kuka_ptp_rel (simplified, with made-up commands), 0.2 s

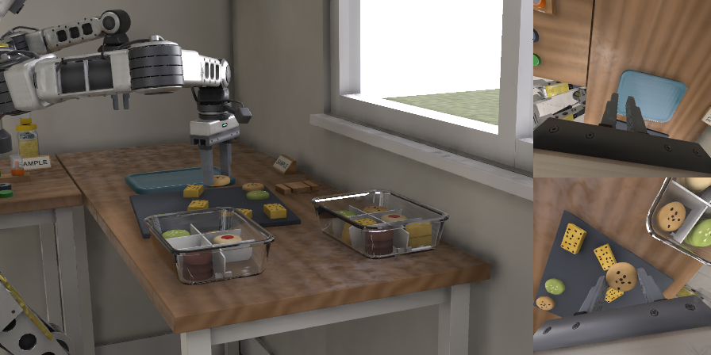R joints 103 56 -108 107 -85 81 -70, 432 -252 892, 1 1 -100, -87 -50 -1, 53. L joints 96 59 -81 107 97 -103 -50, 420 272 982, 0 0 -100, 99 -15 0, 15. Torso joints 352. Base. Camera -290 -1747 1268, 48 85 -22, 87 -49 -3

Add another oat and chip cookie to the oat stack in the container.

R: PTP_REL {A1 0.71, A2 8.28, A3 -0.24, A4 3.76, A5 -1.37, A6 1.75, A7 -4.72}
R: GRIP(50.7)
